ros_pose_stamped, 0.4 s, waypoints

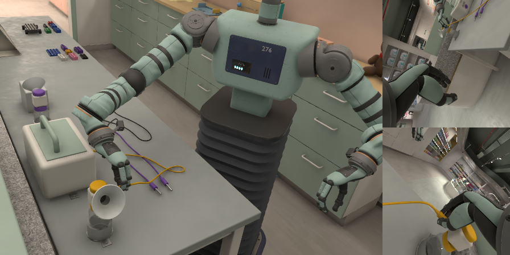R 620 -138 130, 14 27 -95, 41 86 31, 9, tips 12 28 104, 17 50 105, 3 49 105. L 432 340 150, 33 8 -94, -67 72 -17, 26, tips 13 -20 104, 18 -58 105, 3 -59 105. Base. Camera 1175 250 708, -80 -32 -51, -43 90 11
right_pose: {position: {x: 0.6196, y: -0.1376, z: 0.1304}, orientation: {x: 0.221, y: 0.963, z: 0.150, w: 0.038}}
right_gripper: {position: 0.0086}
right_thumb: {thumb_x: 0.0122, thumb_y: 0.0280, thumb_z: 0.1041}
right_index: {index_x: 0.0172, index_y: 0.0496, index_z: 0.1051}
right_middle: {middle_x: 0.0034, middle_y: 0.0489, middle_z: 0.1052}
left_pose: {position: {x: 0.4316, y: 0.3398, z: 0.1504}, orientation: {x: -0.375, y: 0.911, z: -0.026, w: 0.170}}
left_gripper: {position: 0.0256}
left_thumb: {thumb_x: 0.0126, thumb_y: -0.0203, thumb_z: 0.1044}
left_index: {index_x: 0.0175, index_y: -0.0584, index_z: 0.1051}
left_middle: {middle_x: 0.0035, middle_y: -0.0586, middle_z: 0.1050}
base: {forward: 0.0000, left: 0.0000, turn_left: 0.000}

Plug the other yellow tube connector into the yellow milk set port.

right_pose: {position: {x: 0.6197, y: -0.1376, z: 0.1305}, orientation: {x: 0.221, y: 0.963, z: 0.150, w: 0.038}}
right_gripper: {position: 0.0000}
right_thumb: {thumb_x: 0.0132, thumb_y: 0.0460, thumb_z: 0.0971}
right_index: {index_x: 0.0171, index_y: 0.0406, index_z: 0.1021}
right_middle: {middle_x: 0.0038, middle_y: 0.0399, middle_z: 0.1012}
left_pose: {position: {x: 0.4316, y: 0.3391, z: 0.1505}, orientation: {x: -0.378, y: 0.910, z: -0.032, w: 0.168}}
left_gripper: {position: 0.0260}
left_thumb: {thumb_x: 0.0125, thumb_y: -0.0196, thumb_z: 0.1040}
left_index: {index_x: 0.0175, index_y: -0.0581, index_z: 0.1052}
left_middle: {middle_x: 0.0035, middle_y: -0.0587, middle_z: 0.1048}
base: {forward: 0.0002, left: 0.0000, turn_left: 0.001}
